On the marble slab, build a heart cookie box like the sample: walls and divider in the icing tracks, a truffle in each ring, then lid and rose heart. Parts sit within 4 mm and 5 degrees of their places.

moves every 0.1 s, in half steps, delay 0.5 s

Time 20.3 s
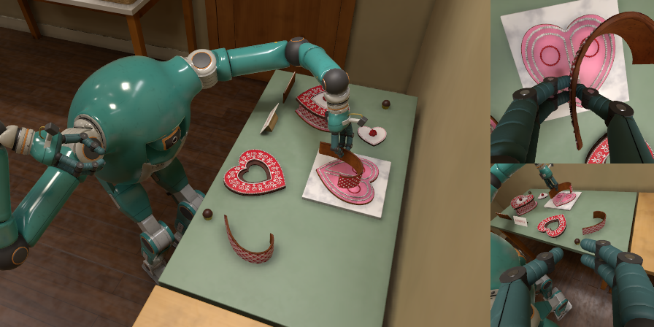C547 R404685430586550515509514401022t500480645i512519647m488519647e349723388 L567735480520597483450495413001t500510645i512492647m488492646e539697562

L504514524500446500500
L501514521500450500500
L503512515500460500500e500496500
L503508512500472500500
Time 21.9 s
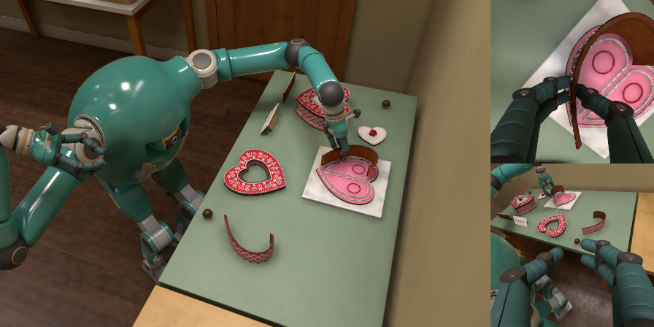C547 R404685430586550515509514401022t500480645i512519647m488519647e349723388 L570745490525597502534494406001t500510645i512492646m488491647e539699561

L503504501
hold
hold
Lt500495498i500504499m500504499
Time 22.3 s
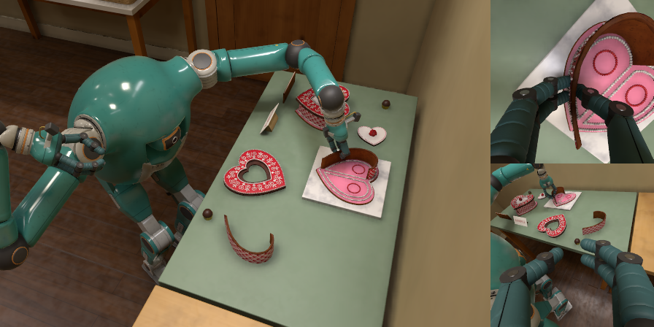C547 R404685430586550515509514401022t500480645i512519647m488519647e349723388 L570747490525597502533494406001t500510645i512492646m488491647e539700561

Lt500501500i500501500m500501500
Lt500502500i500499500m500499500
Lt500502500i500497500m500497500
Lt500503500i500496500m500496500
Lt500508500i500492500m500492500
Li500492500m500492500
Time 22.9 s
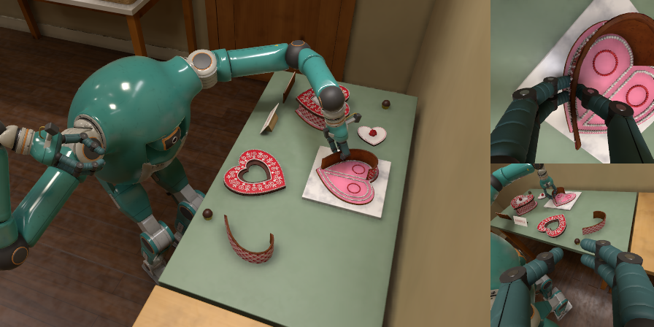C547 R404685430586550515509514401022t500480645i512519647m488519647e349723388 L570747490525597502533494406001t500510645i512492647m488491647e539700561

hold
hold
hold
hold
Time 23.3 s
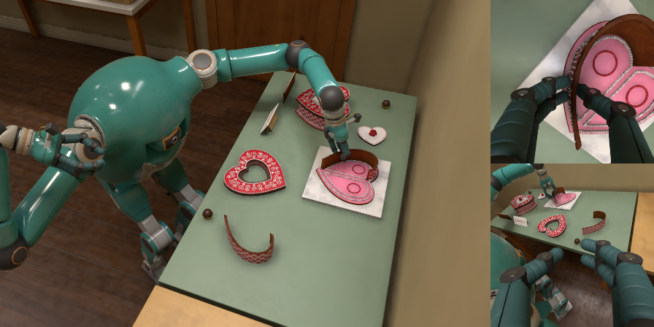C547 R404685430586550515509514401022t500480645i512519647m488519647e349723388 L570747490525597502533494406008t500514646i512489647m488488647e539700561

hold
hold
hold
L500488500
L500468500
